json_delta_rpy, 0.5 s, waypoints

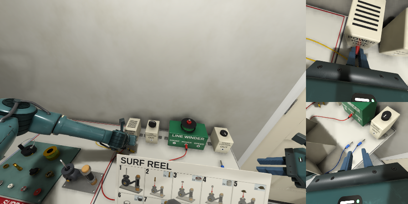R 394 -348 159, 34 55 -76, 85 -53 0, 28. L 522 206 40, 61 2 -79, 2 -100 -1, 11. Base. Camera 114 13 591, 82 12 -56, 15 -99 0

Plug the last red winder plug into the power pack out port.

{"right": {"position": {"x": 2.0, "y": 0.0, "z": -1.2}, "rotation": {"roll": 0.0, "pitch": 0.2, "yaw": 0.0}}, "left": {"position": {"x": 18.7, "y": 0.9, "z": 1.8}, "rotation": {"roll": 0.0, "pitch": -1.8, "yaw": 0.0}, "grip": 0.00}, "base": {"forward": 0.1, "left": 0.0, "turn_left": 0.0}}
